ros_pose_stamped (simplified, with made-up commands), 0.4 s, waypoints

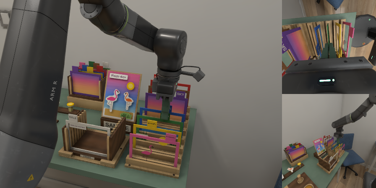R 524 -216 159, 0 0 -100, -100 5 0, 2. Camera -144 -274 518, 90 18 -40, 22 -97 4
pose: {position: {x: 0.5240, y: -0.2163, z: 0.1588}, orientation: {x: 0.691, y: -0.723, z: -0.001, w: 0.001}}
gripper: {position: 0.0023}

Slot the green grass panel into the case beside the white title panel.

pose: {position: {x: 0.5238, y: -0.2162, z: 0.1731}, orientation: {x: 0.691, y: -0.723, z: 0.000, w: 0.001}}
gripper: {position: 0.0000}
